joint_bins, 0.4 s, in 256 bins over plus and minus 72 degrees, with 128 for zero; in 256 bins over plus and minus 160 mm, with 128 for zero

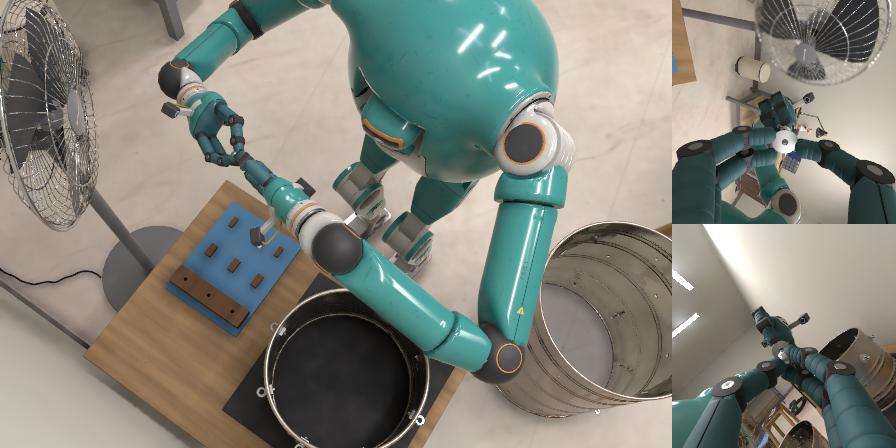R joints 27 38 1 122 132 -50 70, 408 -98 304, 14 95 29, 72 11 -68, 0, tips 0 -4 145, 12 8 147, -12 3 145. L joints 76 53 -38 120 -75 44 -8, 410 -66 318, -4 -95 -32, 23 -32 92, 17, tips 0 19 130, 12 -16 131, -12 -14 131. Torso joints 421. Base. Camera 644 344 1253, -27 -24 -93, -74 68 4

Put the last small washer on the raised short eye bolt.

128 128 128 128 128 128 128 0 128 128 128 128 128 128 128 128 128 129 127 127 127 127 128 129 5 128 129 128 128 127 128 128 127 128 128 128 128 128
